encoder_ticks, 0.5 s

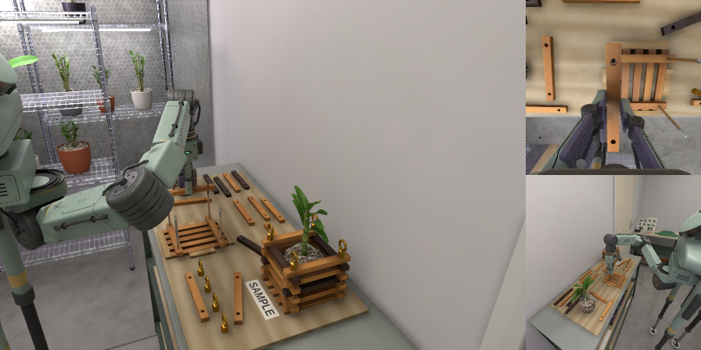R joints 56 111 -62 116 122 -103 69, 589 58 975, 0 0 -100, 0 -100 0, 17. Torso joints 557. Base. Camera 396 -921 1454, 37 84 -41, 92 -39 2
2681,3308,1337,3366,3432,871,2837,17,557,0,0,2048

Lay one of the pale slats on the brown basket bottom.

2687,3251,1271,3438,3359,923,2857,10,557,0,0,2048
